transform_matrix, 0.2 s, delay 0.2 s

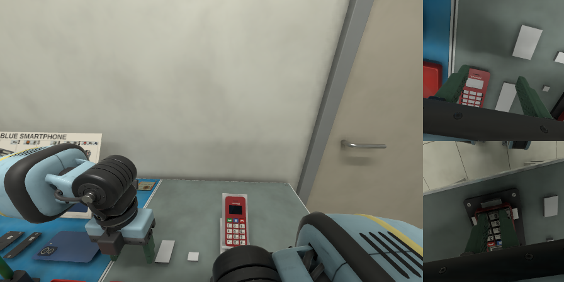R 304 23 42, 0 0 -100, -32 95 0, 18. L 354 279 74, 0 0 -100, 33 -95 0, 72. Base. Head 22 22. Camera 232 35 439, 86 35 -38, 37 -93 0
right matrix: -0.946 -0.325 0.000 0.304 -0.325 0.946 -0.002 0.023 0.001 -0.002 -1.000 0.042; gripper: 0.018
left matrix: 0.946 0.325 -0.003 0.354 0.325 -0.946 0.003 0.279 -0.002 -0.004 -1.000 0.074; gripper: 0.072
base: 0.000 0.000 0.000
head: 0.383 0.385

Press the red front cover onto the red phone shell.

right matrix: -0.971 -0.235 -0.033 0.316 -0.235 0.972 -0.009 0.010 0.034 -0.001 -0.999 0.058; gripper: 0.027
